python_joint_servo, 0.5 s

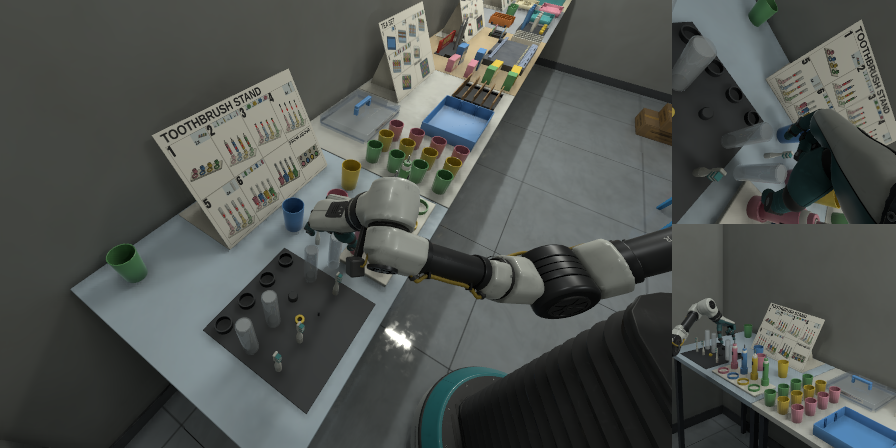R joints 49 -5 64 -31 -80 14, 653 -268 130, -10 -28 -96, 94 -34 0, 49, tips 15 3 123, 15 92 126, 6 43 74, -10 40 66, -21 39 60. Torso joints 341. Base. Camera 659 130 643, -2 -65 -76, -100 -6 8
arm.servo_j([0.850, -0.095, 1.109, -0.539, -1.393, 0.244])
arm.gripper.move(0.049)
arm.move_thumb(0.015, 0.003, 0.123)
arm.move_index(0.015, 0.092, 0.126)
arm.move_middle(0.006, 0.043, 0.074)
arm.move_ring(-0.010, 0.040, 0.066)
arm.move_little(-0.021, 0.039, 0.060)
torso.move(0.341)
base.move(0.000, 0.000, 0.000)

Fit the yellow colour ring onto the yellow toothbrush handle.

arm.servo_j([0.944, -0.214, 0.856, -0.564, -1.280, 0.693])
arm.gripper.move(0.020)
arm.move_thumb(0.016, 0.024, 0.106)
arm.move_index(0.016, 0.071, 0.107)
arm.move_ring(-0.010, 0.040, 0.065)
